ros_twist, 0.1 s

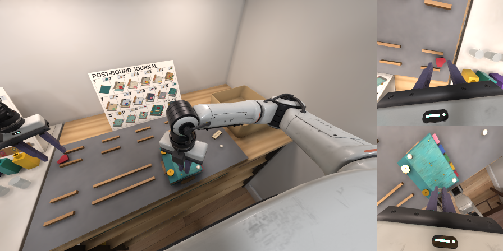R 340 -85 78, 1 0 -100, -66 -75 0, 13. L 589 394 75, 0 0 -100, -36 93 0, 49. Base. Camera 145 -28 527, 64 -24 -73, -35 -94 0

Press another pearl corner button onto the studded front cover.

right_twist: {linear: {x: -0.037, y: 0.064, z: -0.024}, angular: {x: 0.04, y: 0.01, z: 0.00}}
right_gripper: {position: 0.006}
left_twist: {linear: {x: 0.000, y: 0.000, z: 0.000}, angular: {x: 0.00, y: 0.00, z: 0.00}}
left_gripper: {position: 0.049}
cmd_vel: {linear: {x: 0.000, y: 0.000}, angular: {z: 0.00}}
